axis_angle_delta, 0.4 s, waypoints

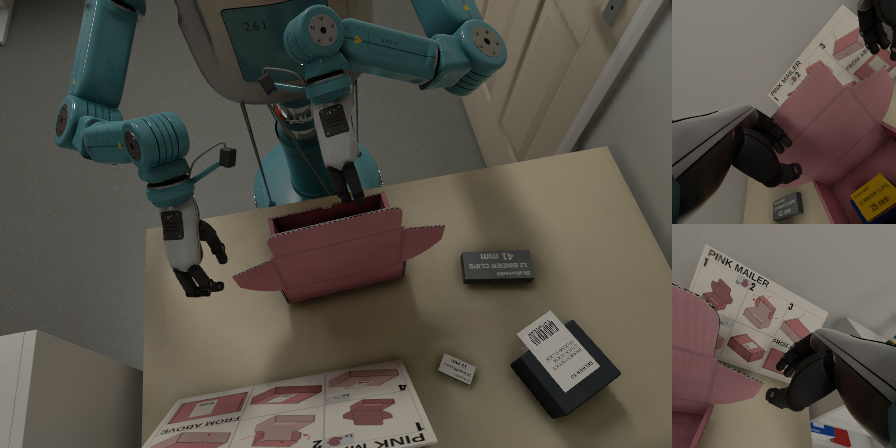R 611 -149 229, 12 20 -97, 96 -26 7, 30, tips 15 24 124, 21 69 126, 4 70 126. L 526 74 279, 18 12 -98, -98 -6 -19, 28, tips 15 -26 124, 21 -68 125, 4 -69 125. Base. Camera 913 48 916, -45 0 -89, 15 99 -8

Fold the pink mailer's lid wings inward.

right position: 0.0 0.0 0.0; rotation: 0.66 -0.06 0.75 0.2; gripper: 3.0; thumb: 0.0 -0.1 0.0; index: 0.0 0.0 0.0; middle: 0.0 0.0 0.0
left position: 5.1 1.0 5.7; rotation: -0.56 -0.83 -0.08 7.8; gripper: 2.9; thumb: 0.0 0.1 0.0; index: 0.0 0.0 0.0; middle: 0.0 0.0 0.0
base: 0.0 0.1 0.0
